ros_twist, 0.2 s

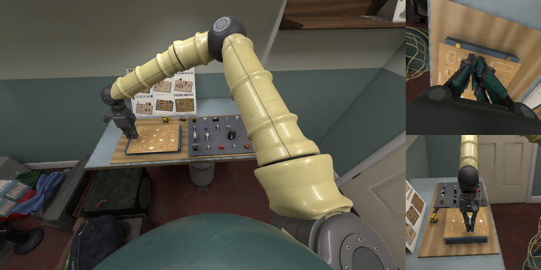R 759 76 81, -1 0 -100, 92 -39 -1, 5. Camera 123 -34 628, 63 -29 -72, -42 -91 0

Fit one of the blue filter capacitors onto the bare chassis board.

twist: {linear: {x: 0.016, y: -0.013, z: -0.014}, angular: {x: 0.00, y: 0.00, z: 0.00}}
gripper: {position: 0.000}
